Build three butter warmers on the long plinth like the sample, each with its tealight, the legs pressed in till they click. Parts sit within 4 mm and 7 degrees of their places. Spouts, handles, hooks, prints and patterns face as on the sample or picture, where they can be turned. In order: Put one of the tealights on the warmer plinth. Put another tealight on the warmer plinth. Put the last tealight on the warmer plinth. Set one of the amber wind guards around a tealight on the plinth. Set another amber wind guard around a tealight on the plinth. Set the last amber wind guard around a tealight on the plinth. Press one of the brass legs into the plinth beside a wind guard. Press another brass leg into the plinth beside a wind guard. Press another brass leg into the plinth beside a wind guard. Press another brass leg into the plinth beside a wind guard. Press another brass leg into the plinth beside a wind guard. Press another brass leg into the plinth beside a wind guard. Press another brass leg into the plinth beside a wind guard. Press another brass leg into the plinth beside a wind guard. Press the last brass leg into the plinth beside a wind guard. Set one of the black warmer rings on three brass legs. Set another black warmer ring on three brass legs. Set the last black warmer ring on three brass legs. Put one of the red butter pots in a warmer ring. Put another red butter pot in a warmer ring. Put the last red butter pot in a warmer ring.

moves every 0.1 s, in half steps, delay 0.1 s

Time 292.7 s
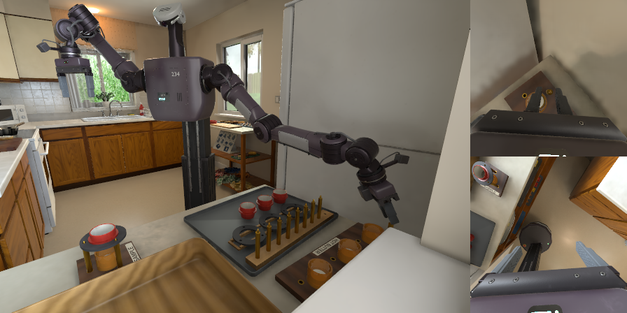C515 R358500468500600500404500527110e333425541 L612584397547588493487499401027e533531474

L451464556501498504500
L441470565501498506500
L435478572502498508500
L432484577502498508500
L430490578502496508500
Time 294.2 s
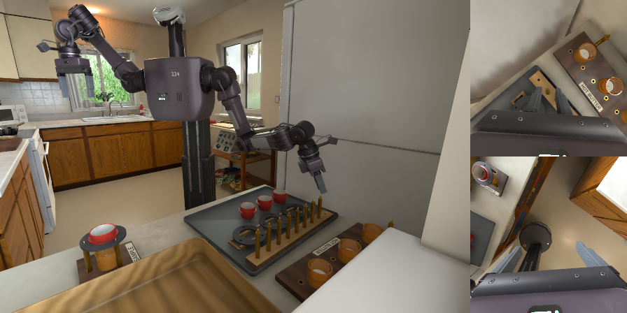C515 R358500468500600500404500527110e333424541 L577581435538593496491499400027e517552515

hold
hold
hold
L502500500
hold
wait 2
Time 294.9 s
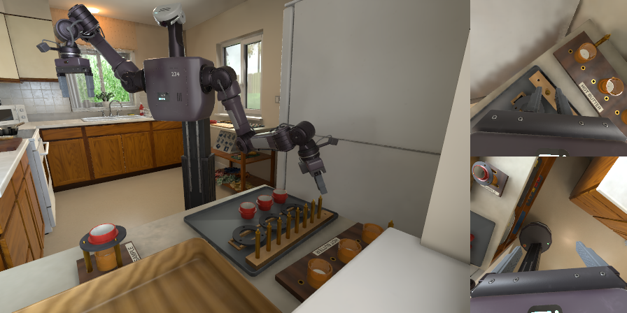C515 R358500469500600500404500527110e333424541 L578581435538593496491500400027e517552514

L498508502
L498520502
L498534502
L498540502500500500473
L498532502
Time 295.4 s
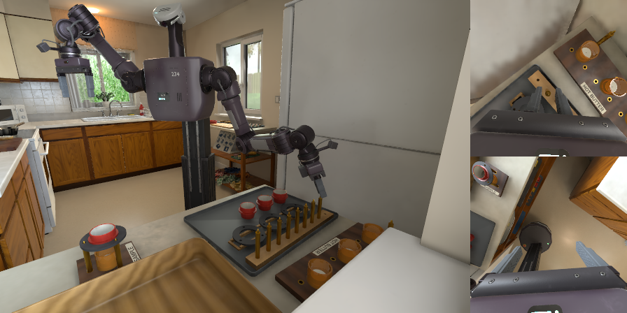C515 R358500469500600500404500527110e333424541 L578585435538593496491500400027e515552515

L500520502
hold
L498500502
hold
hold
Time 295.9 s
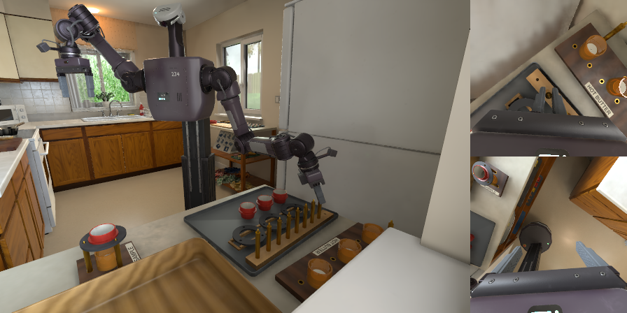C515 R358500469500600500404500527110e333424541 L578591435538593496491500400012e514553515

hold
hold
L498488502
L500476502
L511468495
L524468486
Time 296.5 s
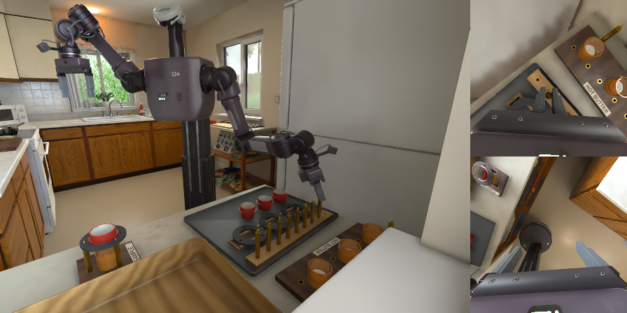C515 R358500469500600500404500527110e333424541 L579587435538593496491500400012e515552514

L545474473
L567482460500502500500
L581488451
L585490450500502500500
L583494452
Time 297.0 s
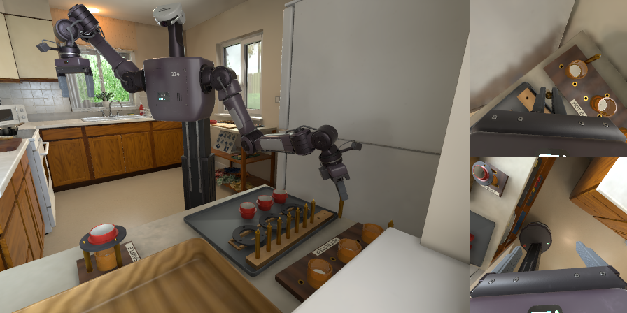C515 R358500468500600500404500527110e333425541 L597583423537593497490501401012e524547496

L576498456498502498500
L560504466
L542512476
L522516487500502498500
L505514497
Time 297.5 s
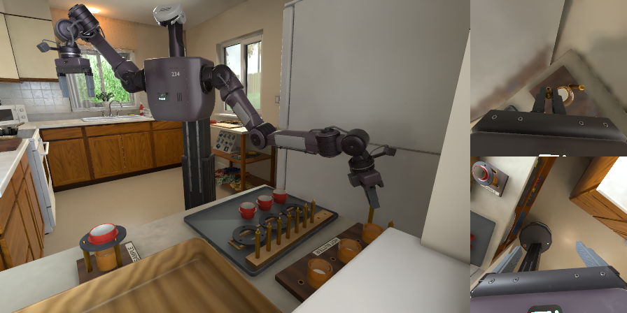C515 R358500468500600500404500527110e333425541 L612586414537593496488500401012e531539483

L498506502
L497500503
hold
L498498502
hold
hold
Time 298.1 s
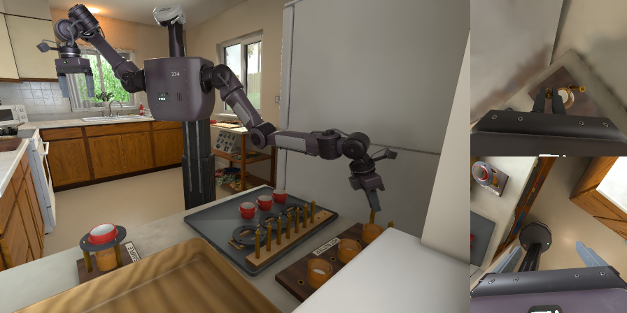C515 R358500469500600500404500527110e333425541 L612587414537593495488500401012e531539483

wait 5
L497496503
hold
hold
hold
L498504502
L498510502
L498512502
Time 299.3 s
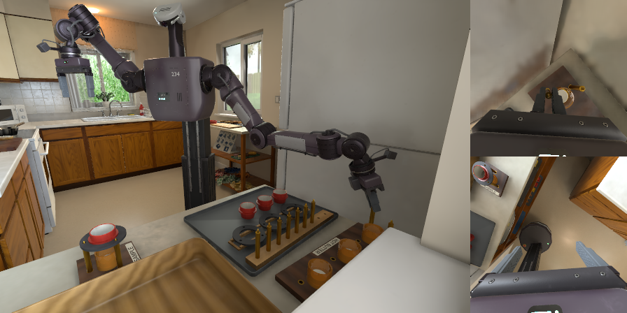C515 R358500469500600500404500527110e333425541 L612587414537593495488500401012e530539483

L498514502
L498512502
L498510502
hold
hold
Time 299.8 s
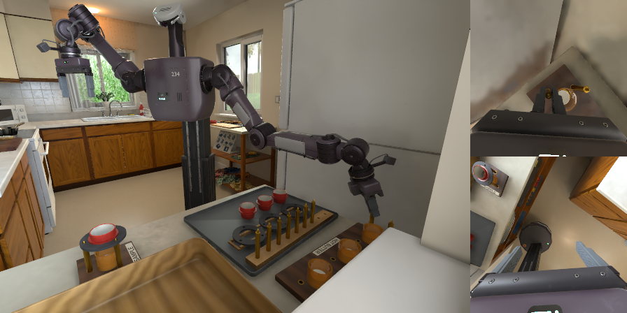C515 R358500469500600500404500527110e333425541 L612591414538593495488500401012e530539483

hold
L498508502
L498516502
L498522502
L500526502
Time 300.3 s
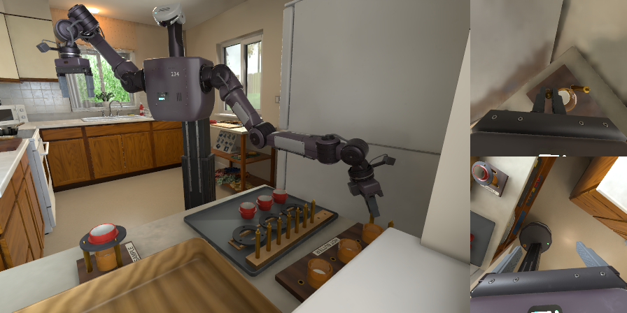C515 R357500469500600500404500527110e333424541 L612592414538592495488500401012e530539483

L500526502
hold
hold
L499518504
L499510504
L497502503
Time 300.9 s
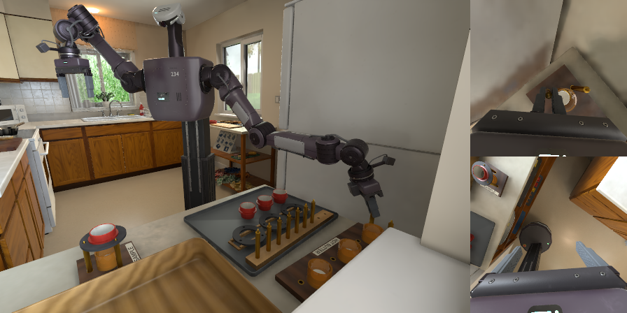C515 R357500469500600500404500527110e333424541 L612592414538592495488500401012e530539483

L497494503
R499498504 L497492503500500502500
hold
hold
hold
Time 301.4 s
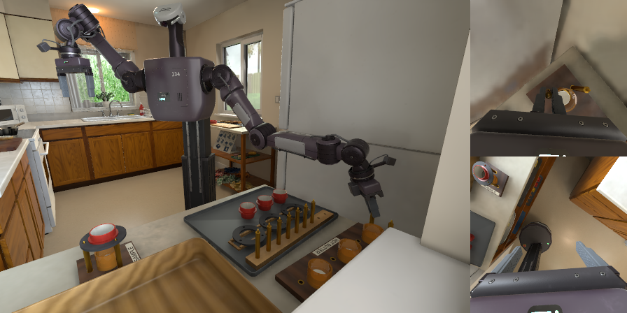C515 R358499468500600500404500527110e333425541 L612592414538592496488500401012e530539483

L497496503
L498498502500500500515
hold
hold
hold
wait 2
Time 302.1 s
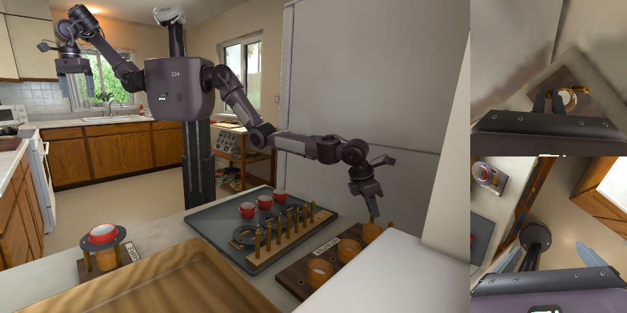C515 R358500469500600500404500527110e333425541 L612592414538592496488500401012e530539483

hold
hold
hold
hold
L498496502
L497488503
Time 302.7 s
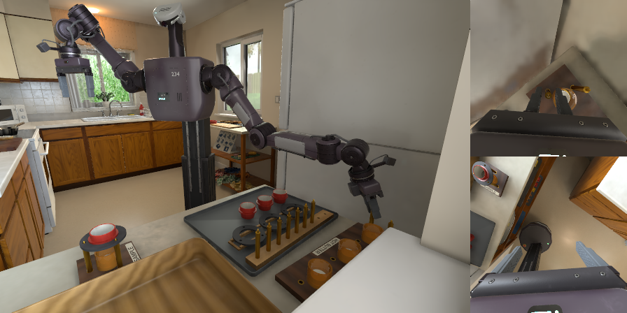C515 R358500469500600500404500527110e333425541 L612592414538592496488500401027e530539483

L497476503
L489468507
L476460512
L457462516
L439466520
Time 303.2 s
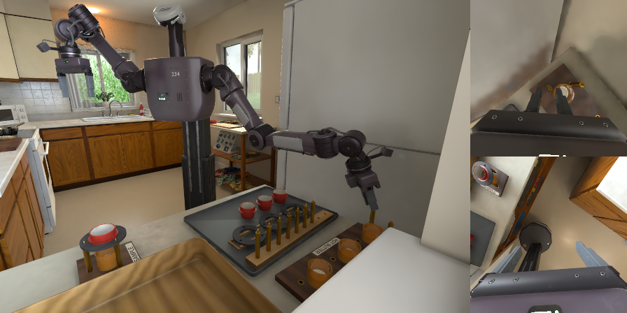C515 R358500469500600500404500527110e333425541 L608584415538592496488500401027e529541485

L424472526
L413478530
L407484534500500502500
L409486531
L415492530
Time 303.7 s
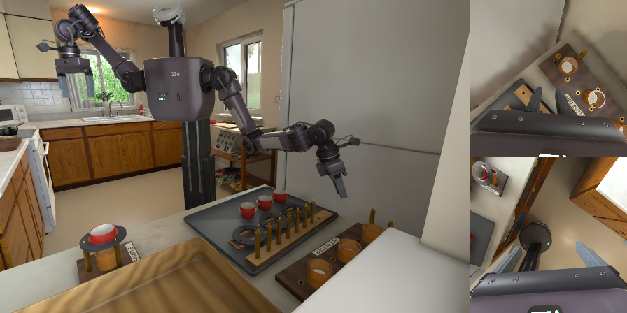C515 R358500469500600500404500527110e333424541 L583577423538593495488500401027e522549503

L422498528e482512547
L439504520e484510537
L458510514e491504525
L478516509e495502513
L493516506e495502505
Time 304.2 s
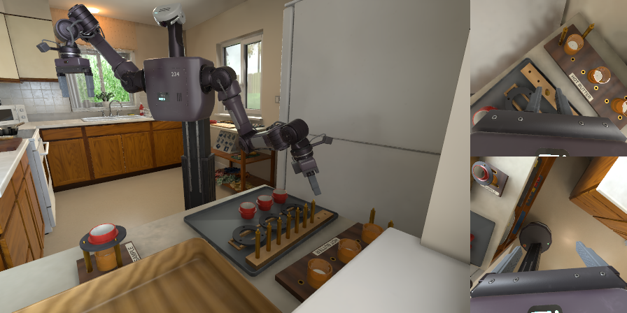C515 R358500469500600500404500527110e333424541 L569579428538593496488500401027e519551512

L498510500e498502498
L500502500e500500498
Le502500498
hold
hold
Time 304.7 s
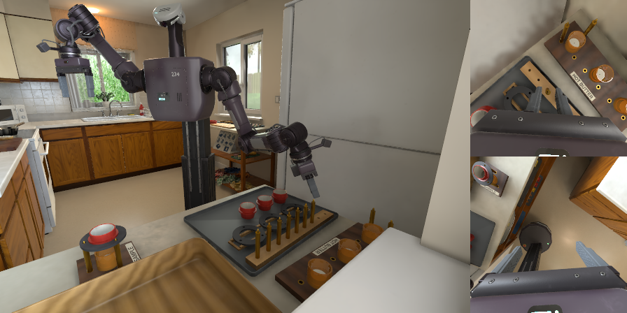C515 R358500469500600500404500527110e333425541 L569581428537593496488500401027e518552512

L500508502
L500520502
L498532502
L498540502498500500473
L498534502
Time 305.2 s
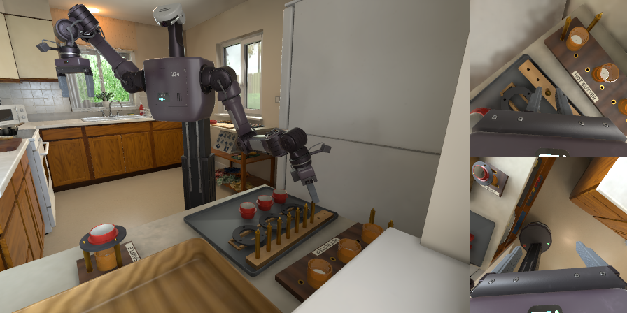C515 R358500469500600500404500527110e333425541 L569588428537593496488500401027e516552513

L500520502
hold
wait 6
L500500502
hold
hold
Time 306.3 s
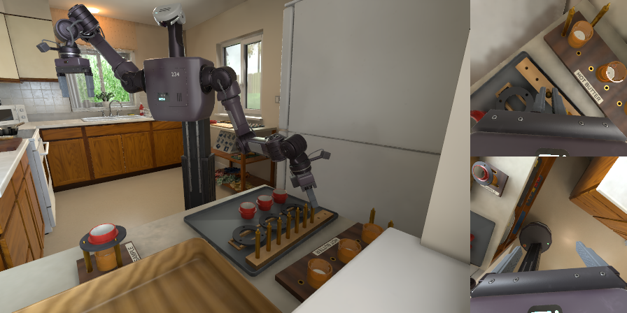C515 R358500469500600500404500527110e333425541 L569591428537593495488500401012e516553513

hold
L500490502
L500478500
L507470494
L517468486
L536472469
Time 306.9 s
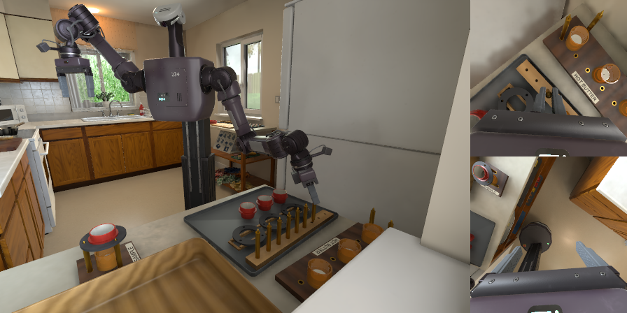C515 R358500469500600500404500527110e333425541 L571585426537593495488500401012e517552511

L553480453
L565486442500498500500
L570490439
L569494441
L562498447498500498500
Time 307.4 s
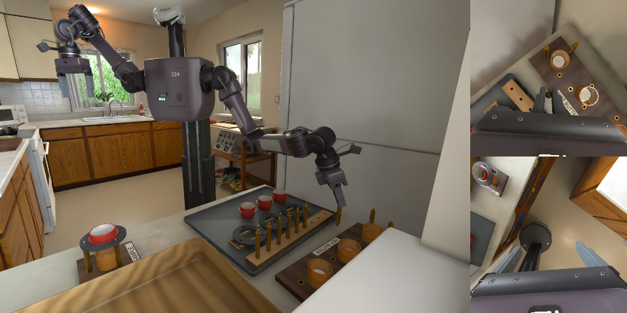C515 R358500468500600500404500527110e333425541 L588583410536593496489500401012e525545490

L546506459
L531512472
L515514486
L505512497
L500508502
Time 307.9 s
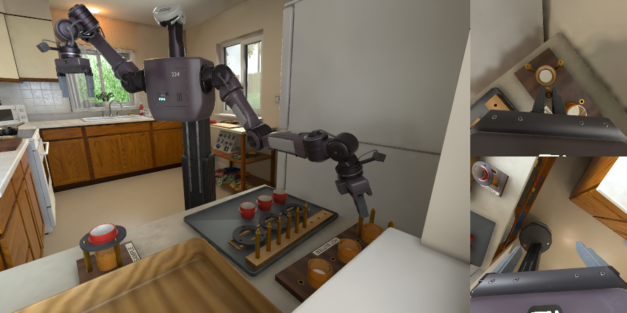C515 R358500468500600500404500527110e333425541 L596586403537593496489500401012e527540482

hold
L497496503500498500500
hold
hold
hold
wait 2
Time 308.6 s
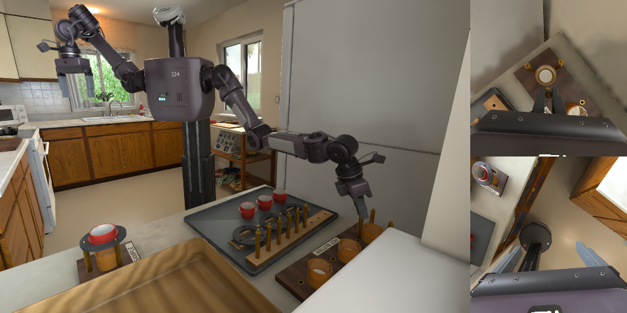C515 R358500469500600500404500527110e333425541 L596587403537593496490500400012e527540481

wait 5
L498502502
L498510502
L498514502
L498514502
L498512502
L498510502
